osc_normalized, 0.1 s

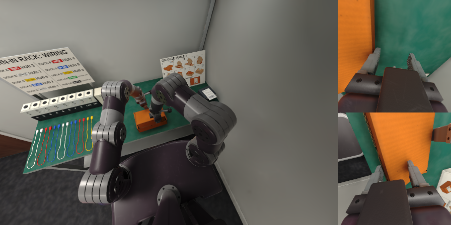R 406 -56 909, 24 1 -97, 97 3 24, 63. L 574 -3 877, 22 -14 -97, 98 4 21, 70. Base. Camera 5 -22 1653, 48 -16 -86, -32 -95 0

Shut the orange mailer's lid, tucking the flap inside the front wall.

[-0.018, 0.001, -0.034, -0.001, 0.012, 0.003, -0.36, 0.006, 0.000, 0.001, 0.000, 0.000, 0.000, -0.49, 0.000, 0.000, 0.000]
